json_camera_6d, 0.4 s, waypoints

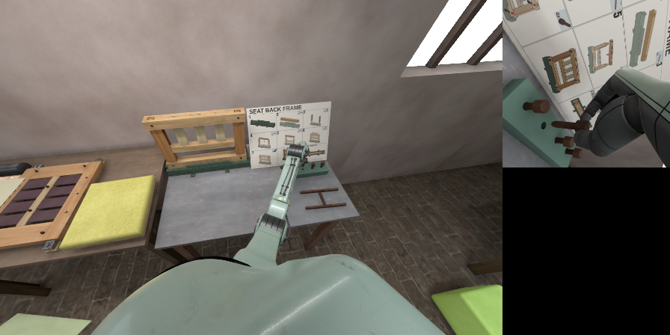R 307 -50 956, 62 43 65, -11 -78 62, 5, tips 19 38 148, 22 72 150, 8 53 78, -13 50 70. Base. Head -40 50. Camera 833, 0 -64 -77
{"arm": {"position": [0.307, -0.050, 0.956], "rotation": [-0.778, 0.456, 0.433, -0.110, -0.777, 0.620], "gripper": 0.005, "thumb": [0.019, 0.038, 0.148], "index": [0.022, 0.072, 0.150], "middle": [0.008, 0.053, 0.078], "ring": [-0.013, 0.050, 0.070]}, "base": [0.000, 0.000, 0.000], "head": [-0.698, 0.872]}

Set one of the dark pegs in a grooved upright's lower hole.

{"arm": {"position": [0.250, -0.080, 0.907], "rotation": [-0.876, 0.222, 0.429, 0.063, -0.828, 0.557], "gripper": 0.000, "thumb": [0.021, 0.054, 0.144], "index": [0.024, 0.056, 0.145], "middle": [0.008, 0.053, 0.077], "ring": [-0.013, 0.051, 0.068]}, "base": [0.000, 0.000, 0.000], "head": [-0.696, 0.872]}
